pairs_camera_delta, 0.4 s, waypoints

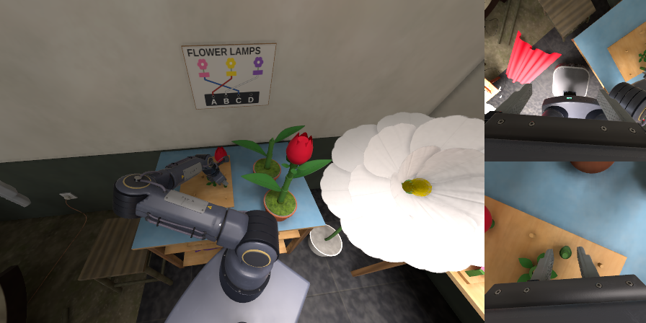R -101 104 887, 31 46 83, 57 61 -55, 39. L -440 107 262, 0 67 75, 57 -61 55, 110. Base. Head -55 48. Camera 804, 0 -66 -75

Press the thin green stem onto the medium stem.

R: position x=+11 y=+17 z=+31 rotation rx=+0.1 ry=-0.1 rz=+0.0 | L: position x=+0 y=+0 z=+0 | base forward=+0 left=+0 turn_left=+0.0
